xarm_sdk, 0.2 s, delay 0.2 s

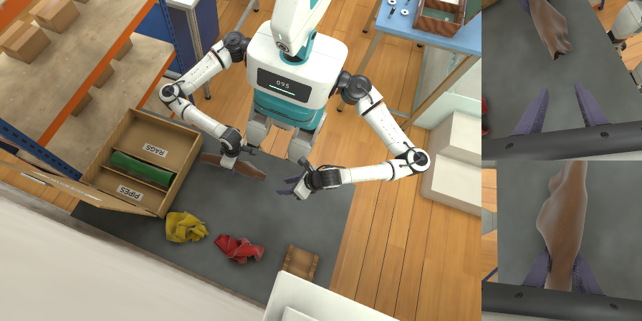R 399 -83 853, 0 0 -100, 100 7 0, 36. L 401 145 896, 3 -49 -87, -98 16 -13, 50. Base. Camera 798 172 1983, -36 -20 -91, -44 90 -2
right.set_servo_cartesian([399.5, -83.2, 853.4, 179.8, 0.0, 94.0])
right.set_gripper_position(240)
left.set_servo_cartesian([401.3, 144.6, 896.1, -171.5, -28.6, -103.3])
left.set_gripper_position(331)
base.move(0.0, 0.0, 0.0)

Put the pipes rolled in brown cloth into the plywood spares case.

right.set_servo_cartesian([409.7, -85.2, 881.4, 179.3, 0.0, 94.0])
right.set_gripper_position(204)
left.set_servo_cartesian([400.9, 144.4, 896.6, -171.5, -28.6, -103.3])
